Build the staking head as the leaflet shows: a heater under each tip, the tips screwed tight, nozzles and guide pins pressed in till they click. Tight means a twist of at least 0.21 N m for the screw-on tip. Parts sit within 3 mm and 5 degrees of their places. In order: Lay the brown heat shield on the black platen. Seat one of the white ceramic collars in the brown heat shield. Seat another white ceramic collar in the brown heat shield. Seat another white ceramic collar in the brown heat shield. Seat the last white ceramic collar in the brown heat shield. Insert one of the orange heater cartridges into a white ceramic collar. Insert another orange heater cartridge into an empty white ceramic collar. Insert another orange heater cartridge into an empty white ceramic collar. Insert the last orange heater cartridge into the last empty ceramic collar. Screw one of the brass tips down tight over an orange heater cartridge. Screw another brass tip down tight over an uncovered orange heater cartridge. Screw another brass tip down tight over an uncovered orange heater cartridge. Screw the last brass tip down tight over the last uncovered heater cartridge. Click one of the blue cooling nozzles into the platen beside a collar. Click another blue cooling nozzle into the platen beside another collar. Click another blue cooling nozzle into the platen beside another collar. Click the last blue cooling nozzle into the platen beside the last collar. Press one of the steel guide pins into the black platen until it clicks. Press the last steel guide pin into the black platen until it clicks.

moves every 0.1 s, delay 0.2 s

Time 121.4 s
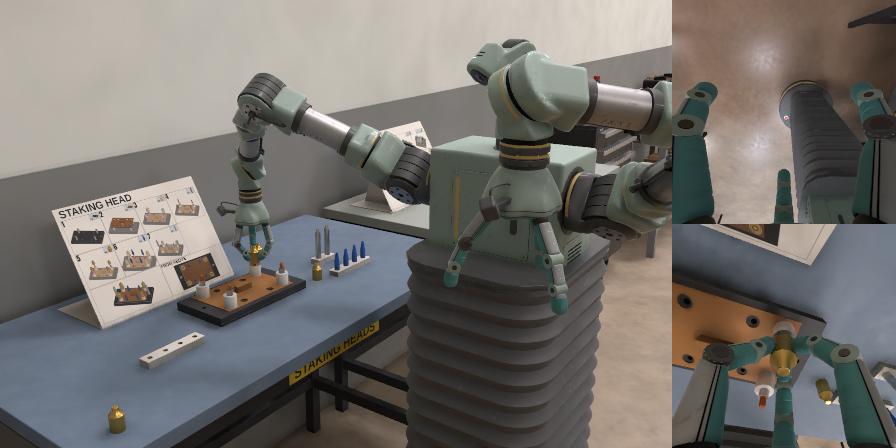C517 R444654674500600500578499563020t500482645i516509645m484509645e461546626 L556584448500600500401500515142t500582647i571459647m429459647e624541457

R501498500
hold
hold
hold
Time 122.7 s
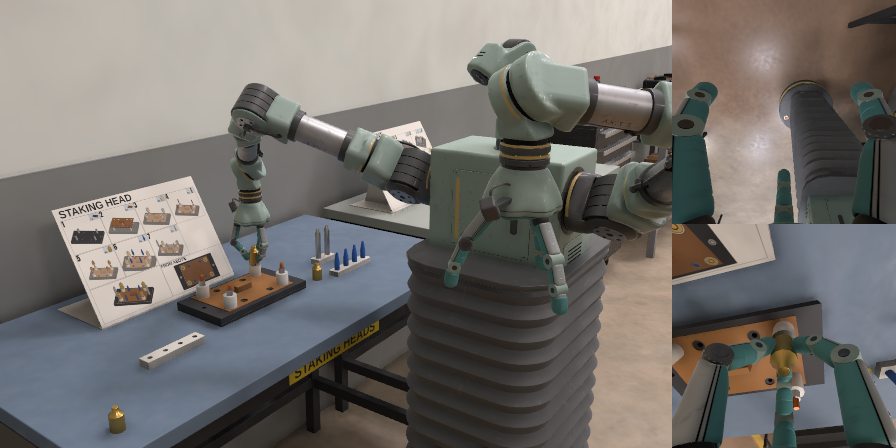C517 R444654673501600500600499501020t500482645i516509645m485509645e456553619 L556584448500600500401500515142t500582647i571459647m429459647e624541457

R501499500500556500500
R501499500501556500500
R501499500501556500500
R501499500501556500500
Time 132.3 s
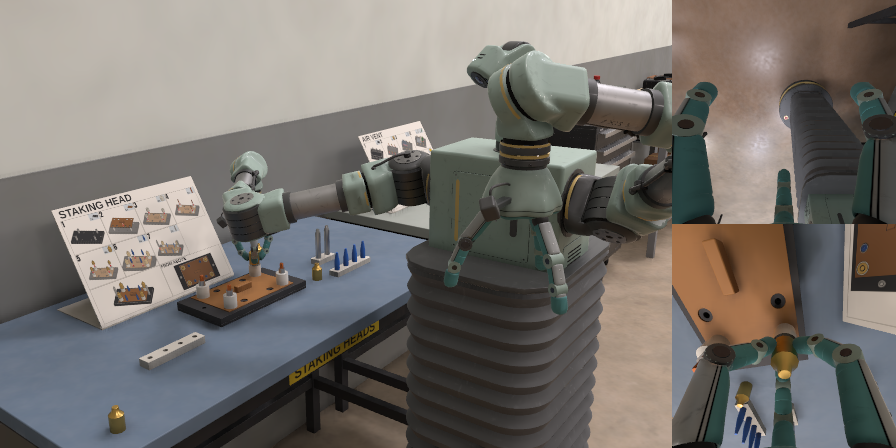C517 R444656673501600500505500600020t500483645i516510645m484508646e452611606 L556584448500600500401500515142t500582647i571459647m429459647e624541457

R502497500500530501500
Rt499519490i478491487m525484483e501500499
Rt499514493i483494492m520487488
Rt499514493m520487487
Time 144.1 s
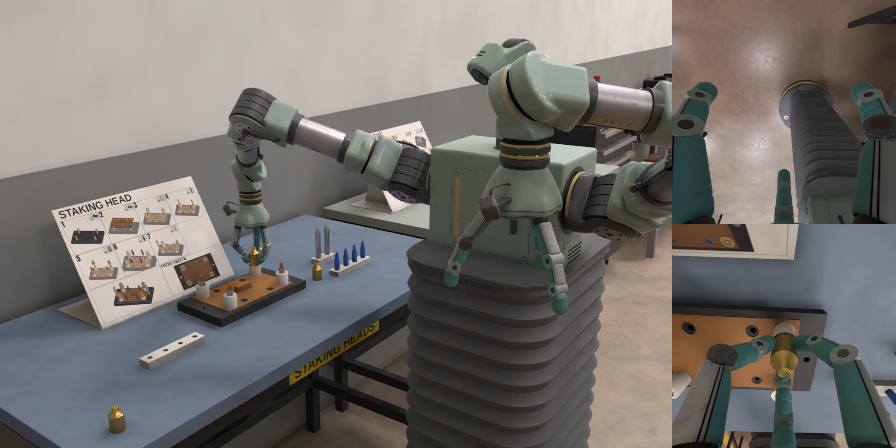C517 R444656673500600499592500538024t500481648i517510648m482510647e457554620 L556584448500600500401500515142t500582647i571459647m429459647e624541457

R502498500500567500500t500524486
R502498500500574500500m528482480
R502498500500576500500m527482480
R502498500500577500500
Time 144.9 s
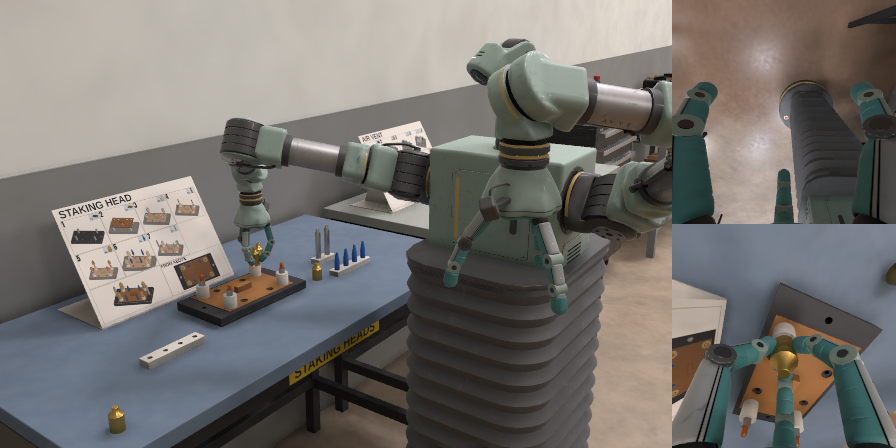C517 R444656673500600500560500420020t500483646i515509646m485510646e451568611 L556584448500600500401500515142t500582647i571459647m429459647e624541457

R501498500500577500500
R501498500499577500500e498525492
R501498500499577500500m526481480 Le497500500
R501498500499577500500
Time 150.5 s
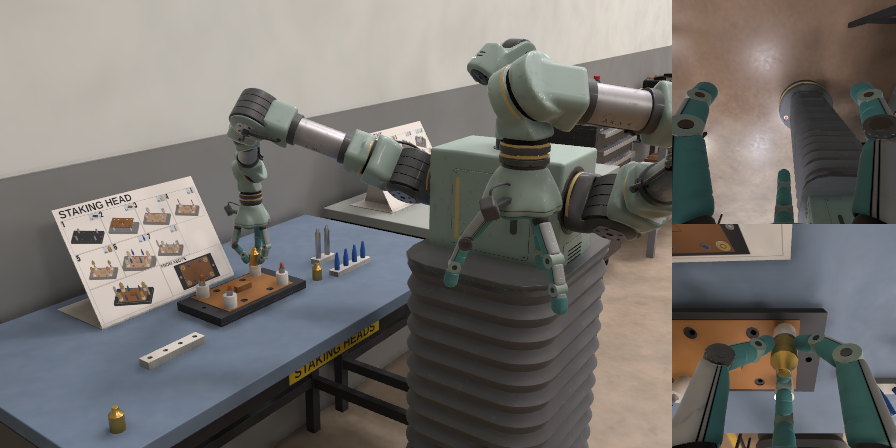C517 R444656673499600500592501540024t500481647i518510647m482510647e457553621 L556584448500600500401500515142t500582647i571459647m429459647e624541457

R502499500500527500500t500519490i479487486m521488486
R501498500500546500500t500522489i474485483m525486483
R501498500500560500500i475487484
R502498500500566500500i474487484
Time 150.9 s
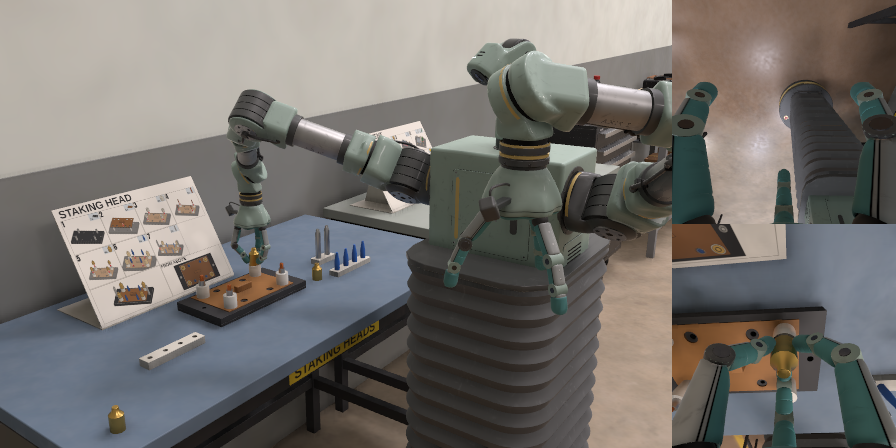C517 R444656673500600500599500517021t500482646i517508646m485510646e456556619 L556584448500600500401500515142t500582647i571459647m429459647e624541457

R502498500500568500500m524484483
R502498500499568500500t500522488i472487482m526483481
R502498500499569500500t500523487i471486481m527482480
R502498500499569500500
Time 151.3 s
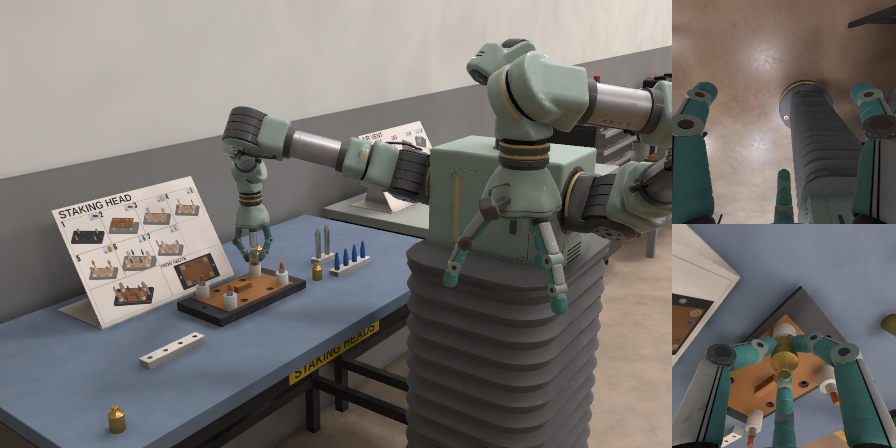C517 R444656673500600500588500452020t500483646i517508646m485510646e453562614 L556584448500600500401500515142t500582647i571459647m429459647e624541457

R501498499500569499500
R501498499500568499500
R501498499500568499500
R501498500500568500500
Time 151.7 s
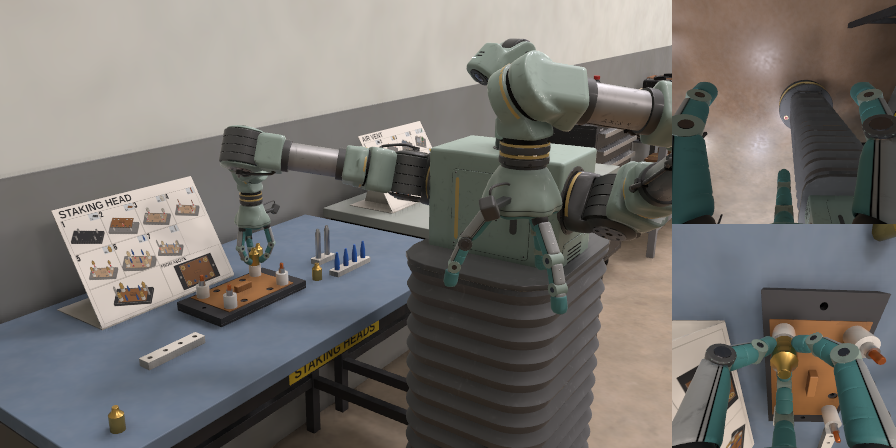C517 R444656673500600499529500404020t500483646i517508645m484509646e451570610 L556584448500600500401500515142t500582647i571459647m429459647e625541457

R501498500500568500500
R501497500499565500500i471487481
R501497500499547500500
hold
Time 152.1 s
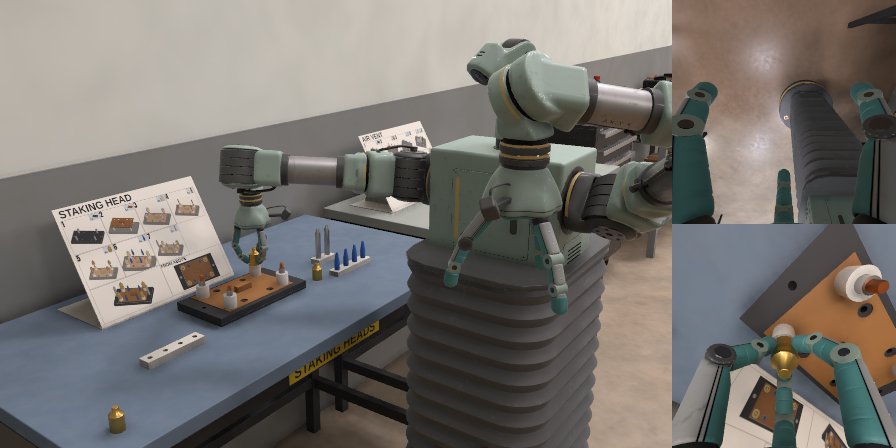C517 R444656673500600500446500416020t500483646i517508645m485510646e449582606 L556584448500600500401500515142t500582647i571459647m429459647e624541457

R501498500500510500500
Ri470489481m526481480
hold
hold
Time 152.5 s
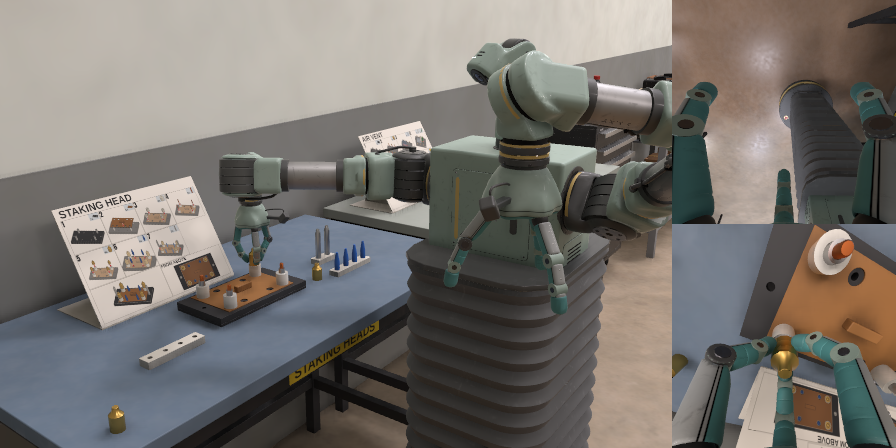C517 R444656673500600499429500430020t500483646i517507646m485510646e449584606 L556584448500600500401500515142t500582647i571459647m429459647e624541457

R501497499500520501500
R501497499500539501500i469490481m525480479
R501498500500554500500
R501498500500558500500
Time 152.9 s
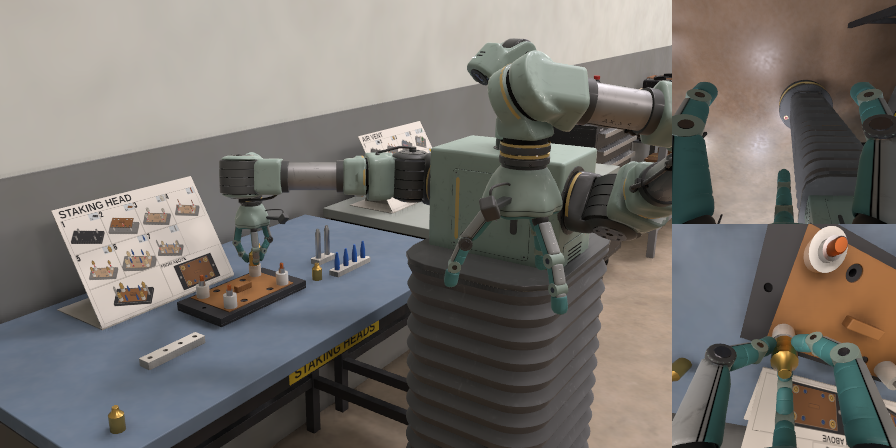C517 R444656673500600499422500438020t500483646i517507646m485510646e449584606 L556584448500600500401500515142t500582647i571459647m429459647e624541457

R501498500500553500500
R501498499500545501500i467492480m523477480
R501497499500539501500m521475481
R501497499500535501500i466494480m519473481
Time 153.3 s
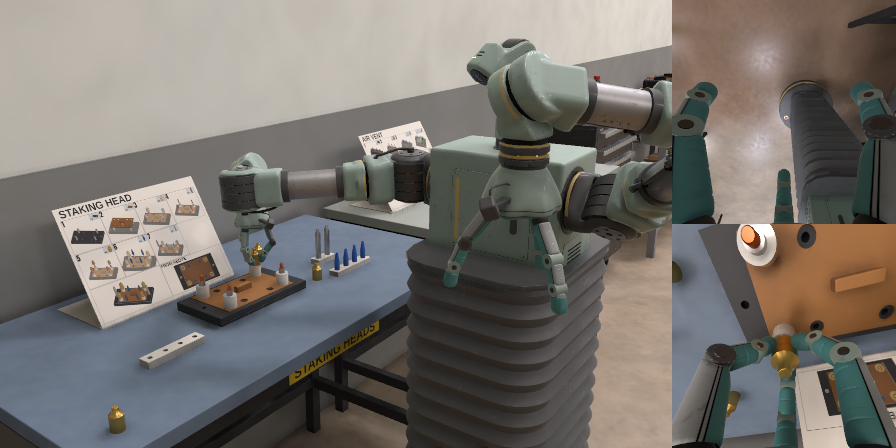C517 R444657674500600500400500494020t500483646i519506646m488513645e449591605 L556584448500600500401500515142t500582647i571459647m429459647e624541457

R501497499500528501500
R501498500500496500500t501523487i465497480m517470481
hold
Rt501523487i464499480m515468480
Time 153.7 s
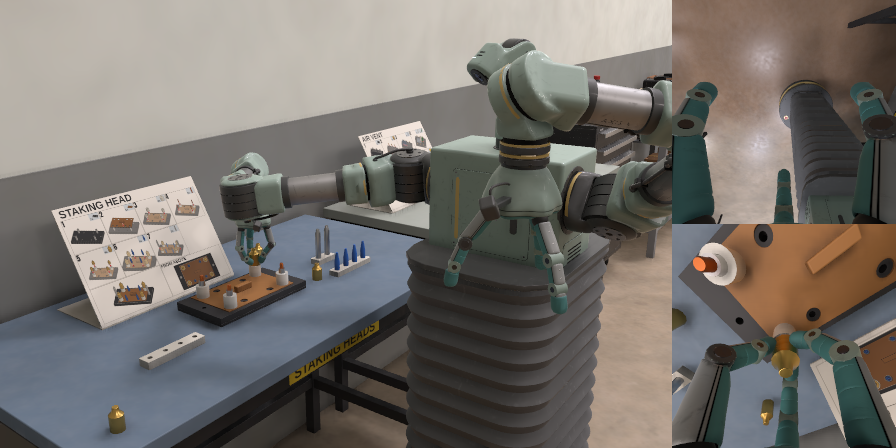C517 R444657674500600500404500528021t500483646i520504646m491515645e450596604 L556584448500600500401500515142t500582647i571459647m429459647e624541457

hold
hold
Rt501518491i473494485m516476485
Rt500506497i491498496m506493496
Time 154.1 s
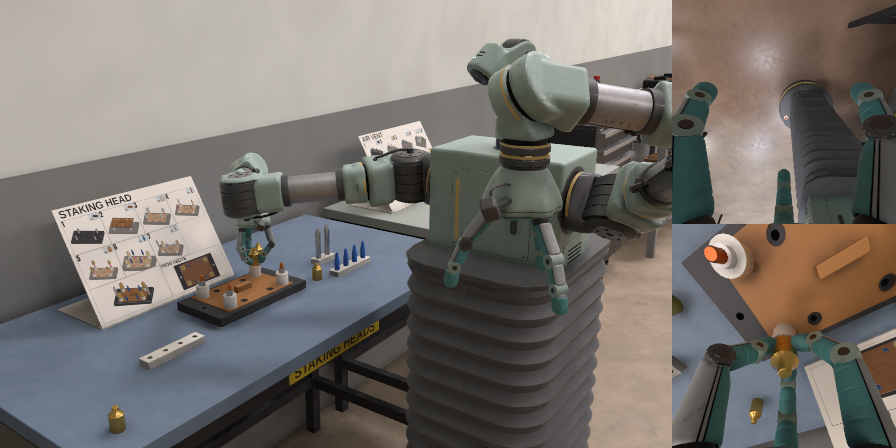C517 R444657674500600500401500515020t500482646i517507646m488513645e450595605 L556584448500600500401500515142t500582647i571459647m429459647e624541457

Rt500499500i501500500m499500500
Rt500498500i501501500m498501500
Rt500497500i502502500m497501500
Ri502502500m497501500
Rt500498500
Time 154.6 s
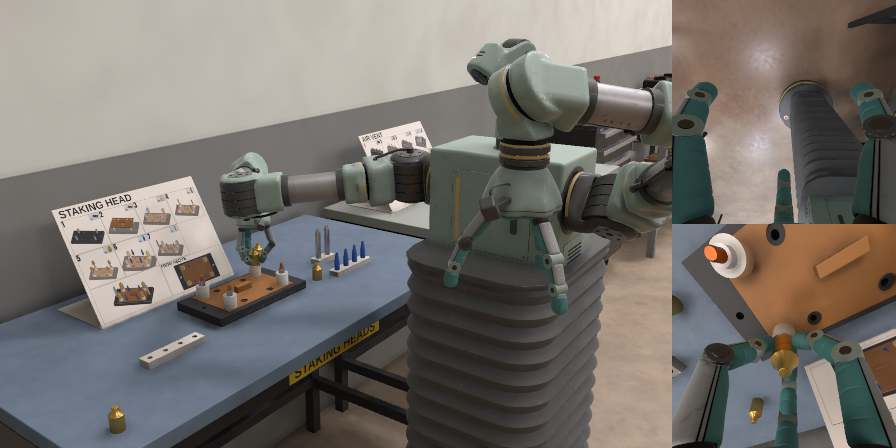C517 R444656674500600500401500515025t500479646i520507646m487515646e450595605 L556584448500600500401500515142t500582647i571459647m429459647e624541457

Ri500501500m497500500
R502496500t500496500i502504500m494499501
R502483500t500495500i503505500m492499501
R502469500
R502460505500499500500t500497500m496500500
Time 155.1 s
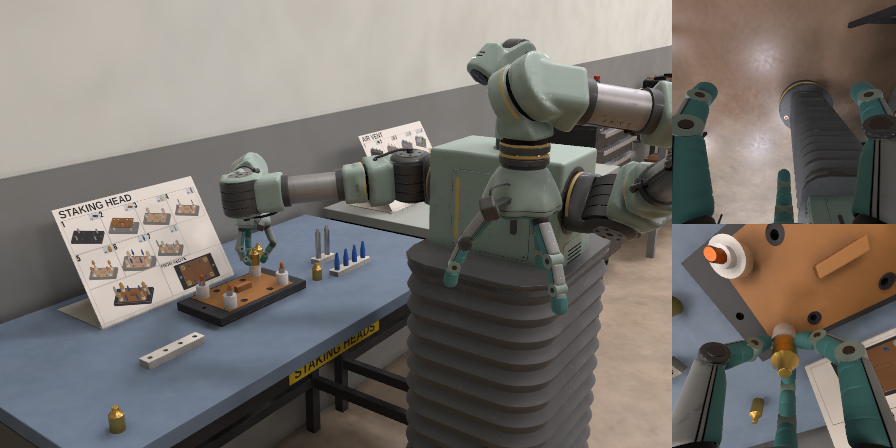C517 R444656674500600500401500516033t500475646i522511646m481515646e450594605 L556584448500600500401500515142t500582647i571459647m429459647e624541457

R501461513500496500500m498500500
R501472531500487500500
R500486550500477500500m499500500
R500499567500469500500
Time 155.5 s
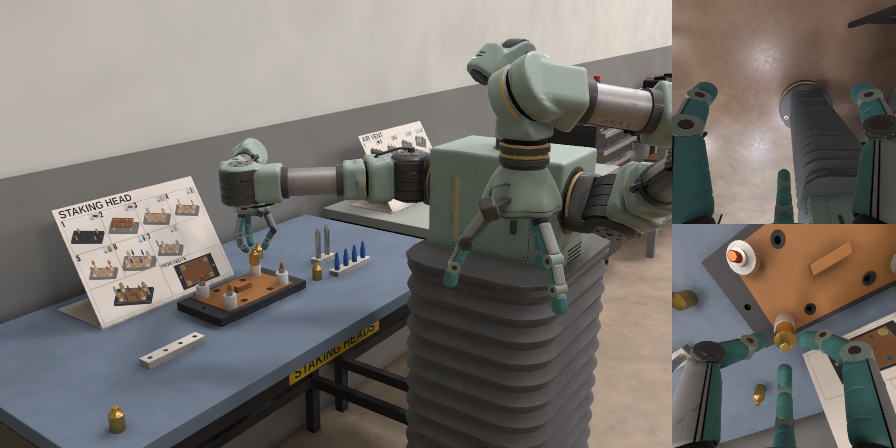C517 R444646675500600500401500514040t500472646i525513646m476515646e449587606 L556584448500600500401500515142t500582647i571459647m429459647e624541457

R500507576500464500500
R500511580500462501500
R500513579500461501500
R500518572500463501500
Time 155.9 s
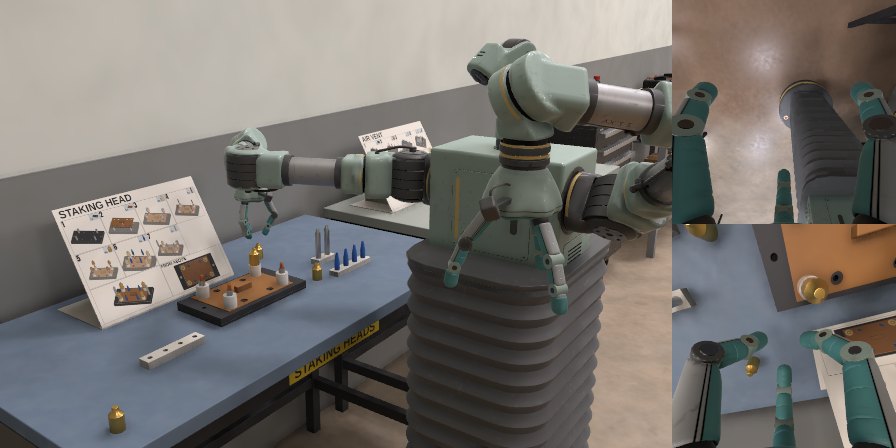C517 R442644697501600499402501479041t500471646i525514646m476515646e453583632 L556584448500600500401500515142t500582647i571459647m429459647e624541457

R501523562501468501500
R501527543501478502500
R500527525
R499519510
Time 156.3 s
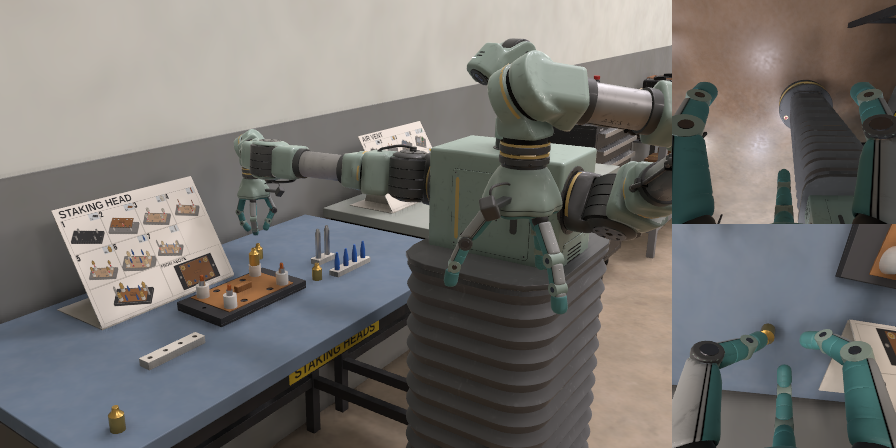C517 R441650718501600499416500445041t500471646i525514646m476515646e462585653 L556584448500600500401500515142t500582647i571459647m429459647e624541457

R499510503
hold
hold
hold
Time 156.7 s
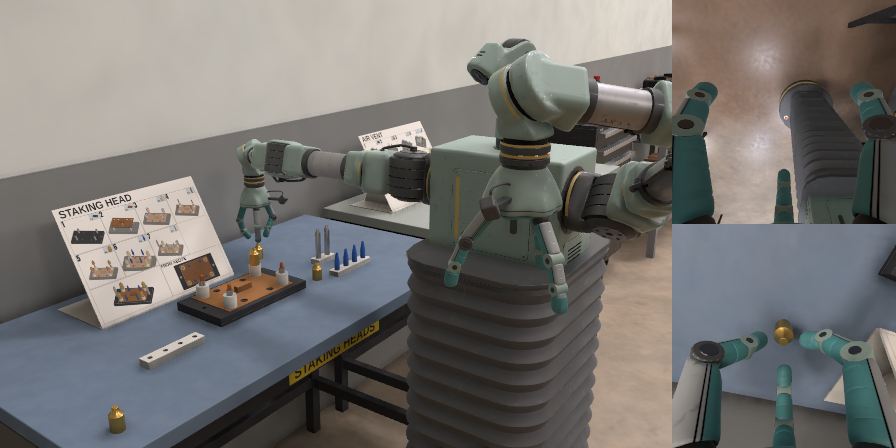C517 R441657724500600499422500437041t500471646i525514646m476515646e468587661 L556584448500600500401500515142t500582647i571459647m429459647e624541457

hold
hold
R502508500
R502517500500500499500
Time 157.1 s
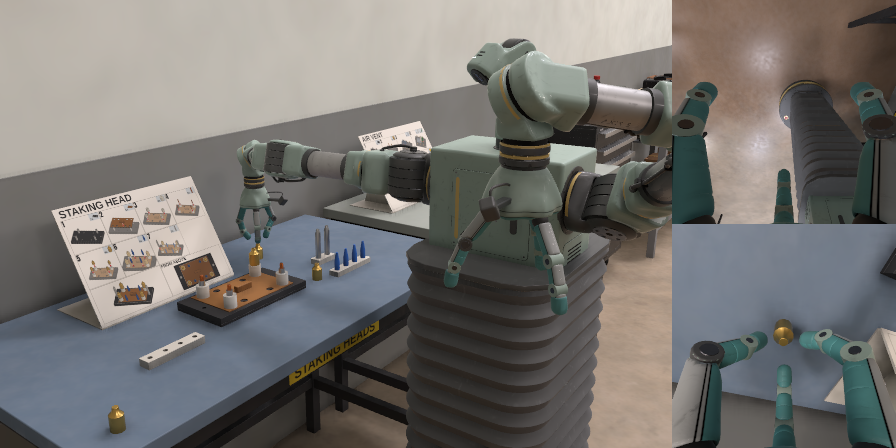C517 R441658724500600500422500437041t500471646i525514646m476515646e468587661 L556584448500600500401500515142t500582647i571459647m429459647e624541457

R502523500
R501523500
R502521500
R502517500
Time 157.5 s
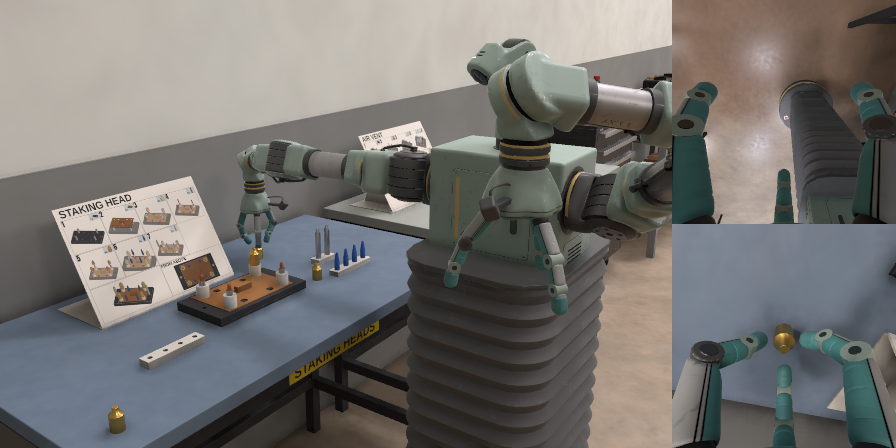C517 R441662724500600500422500437041t500471646i525514646m476515646e470588663 L556584448500600500401500515142t500582647i571459647m429459647e624541457

R501510500
R501504500
hold
Rt500504500i497499500m503498500
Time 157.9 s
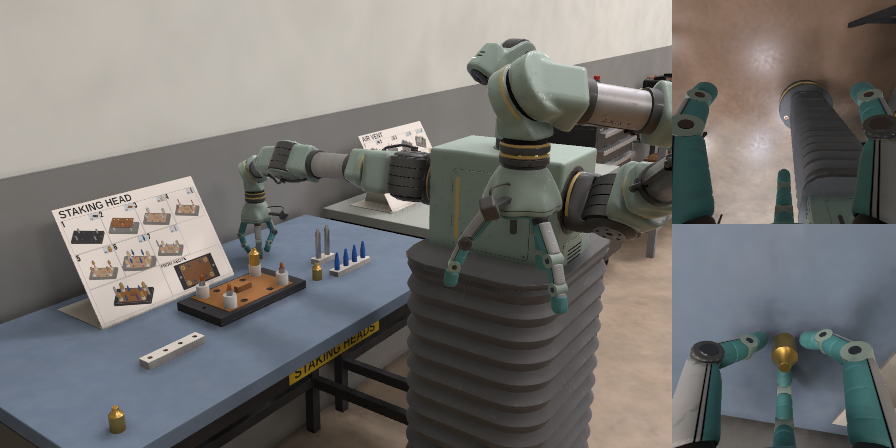C517 R441669725501600500422500437041t500471646i525514646m476515646e472590665 L556584448500600500401500515142t500582647i571459647m429459647e624541457

Rt500511500i491495500m509494500
Rt500506498i493496497m507495497
Rt500502500i499500500m502499500
Rt500501500i499500500m501499500
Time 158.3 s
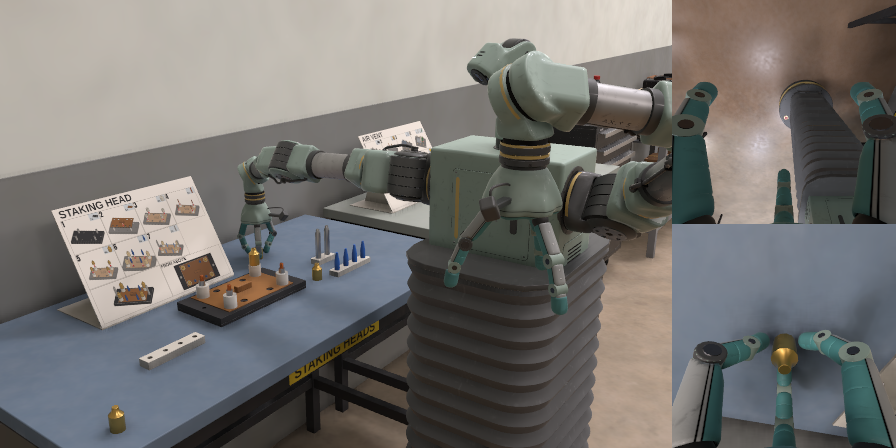C517 R441669725501600500422500437033t500476647i522512646m479513647e472590666 L556584448500600500401500515142t500582647i571459647m429459647e624541457

Rt500511496i488493495m513493494
Rt500519491i477487487m524486486
Rt500522488i473484482m527484481
Ri473485482m526486483
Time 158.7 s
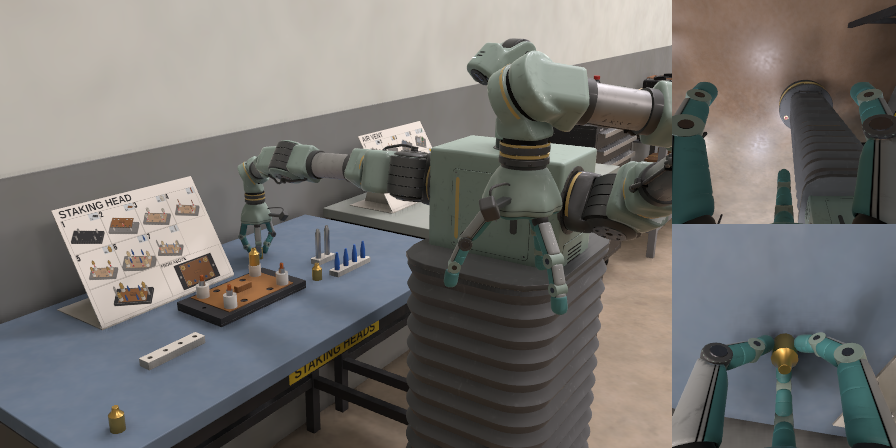C517 R441669725501600500422500437022t500481645i517510645m484509645e472590666 L556584448500600500401500515142t500582647i571459647m429459647e624541457

hold
hold
Rt500520489
hold
R502497499
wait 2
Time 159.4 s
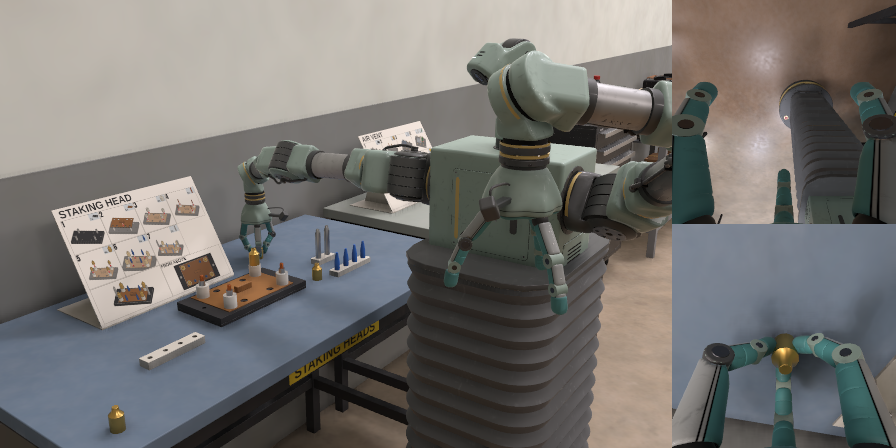C517 R441670725501600500422500437020t500482645i516509645m485508645e472590665 L556584448500600500401500515142t500582647i571459647m429459647e624541457

hold
R503485496500498500500
R505473491500493500500
R507467480500478501500
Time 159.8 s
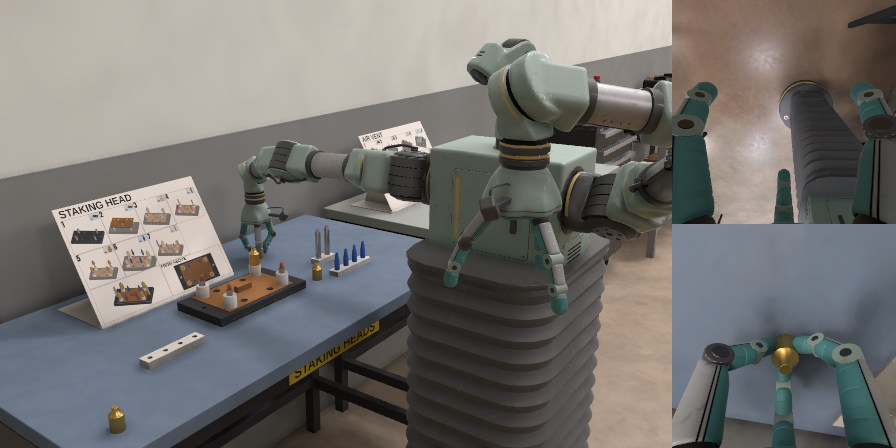C517 R441669724501600500422500437020t500482645i516509645m485508645e471589664 L556584448500600500401500515142t500582647i571459647m429459647e624541457

R509468470500462501500
R511474462500451501500
R512478458500446501500
R514482457500445500500
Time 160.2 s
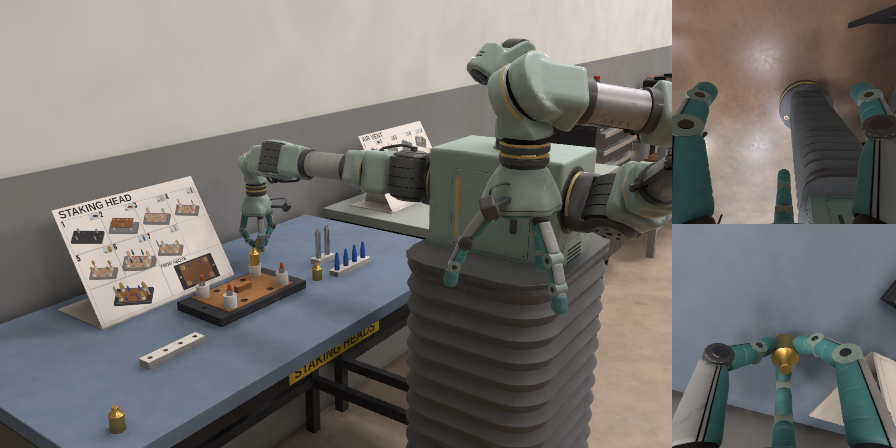C517 R443660718500600500442500419020t500482645i516509645m485508645e461584650 L556584448500600500401500515142t500582647i571459647m429459647e624541457

R515484457500445500500
R515485456499444499500
R515485455499444499500e491464463
R514485455499444499500e495461465
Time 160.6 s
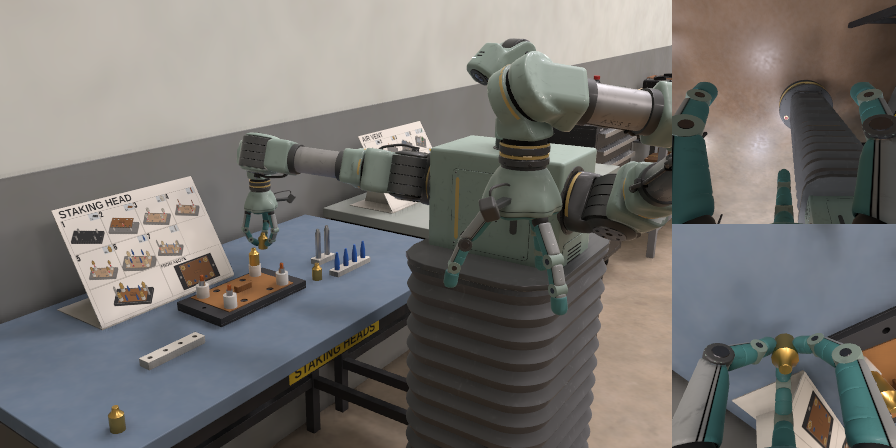C517 R448655704499600500500500400020t500482645i516509645m485508645e455575635 L556584448500600500401500515142t500582647i571459647m429459647e624541457

R514485455500445500500i474484481m526488483
R514485455500445500500
R515485456500444500500
R515485456499444500500
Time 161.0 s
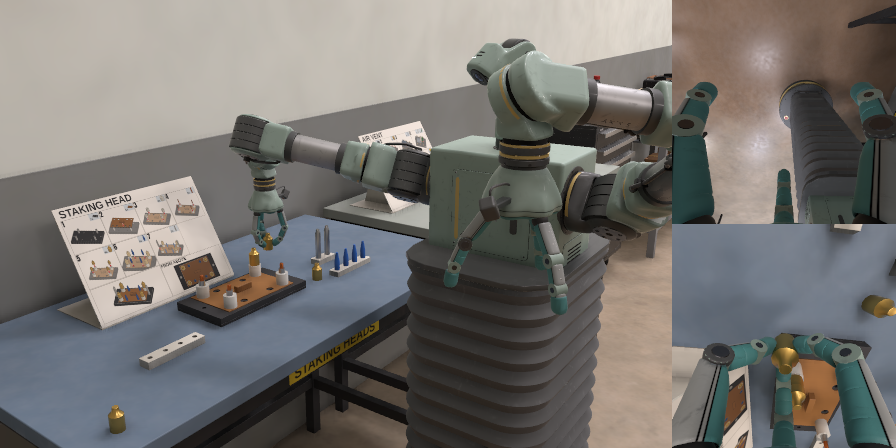C517 R452651691500600500552500415020t500482645i517509645m485508645e454566627 L556584448500600500401500515142t500582647i571459647m429459647e624541457

R514486456499444499500
R514486455499445499500
R514486455500445500500
R514487456500446500500
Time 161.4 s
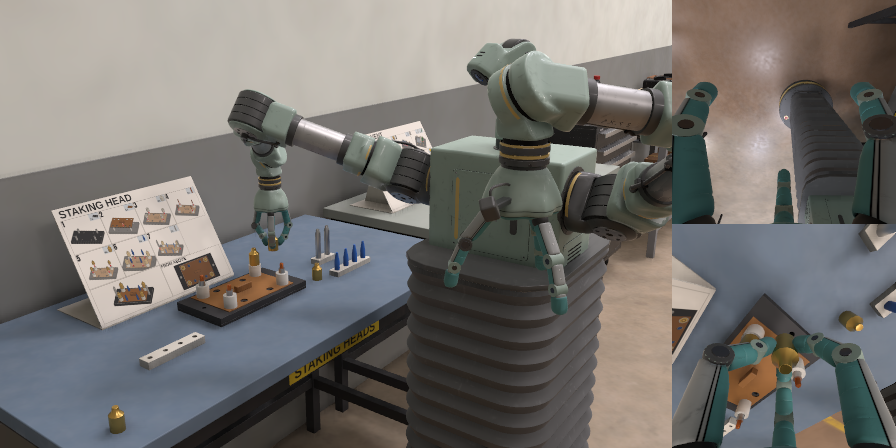C517 R457647677500600500593500462020t500482645i517509645m485509645e457552617 L556584448500600500401500515142t500582647i571459647m429459647e624541457

R513491459500450500500
R510501469500464500500
R507511481499479500500
R504512491
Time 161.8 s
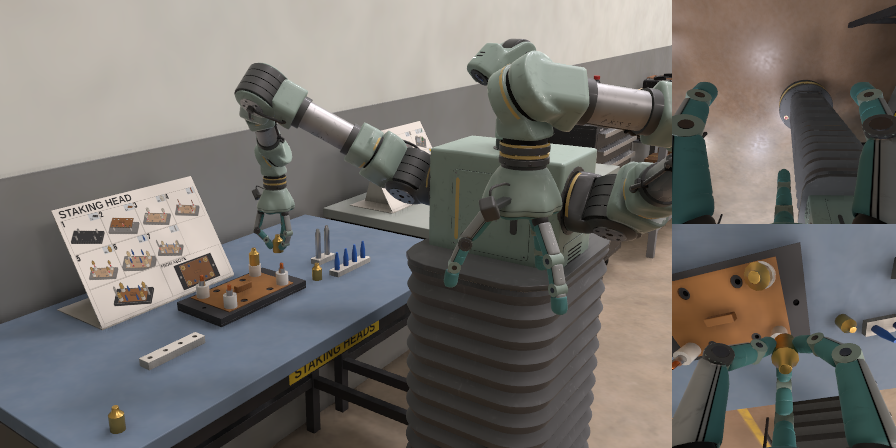C517 R462643661500600500596500529020t500482645i517509645m485509645e464536609 L556584448500600500401500515142t500582647i571459647m429459647e624541457

hold
hold
hold
R502498500
